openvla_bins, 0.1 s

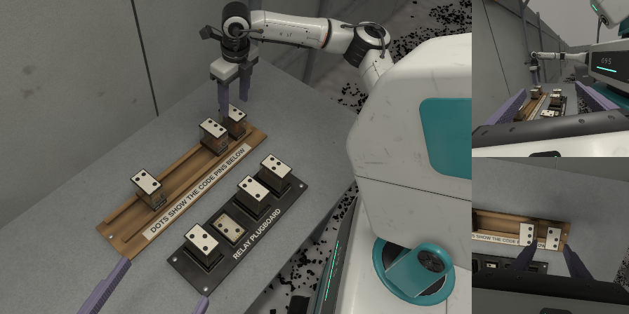R -5 -146 1000, -2 59 81, 67 -60 45, 68. L -112 193 543, 43 -68 59, 90 33 -27, 128. Base. Camera 878, 2 -58 -81

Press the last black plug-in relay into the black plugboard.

127 128 132 128 128 128 135 128 128 128 128 128 128 255 128 128 128
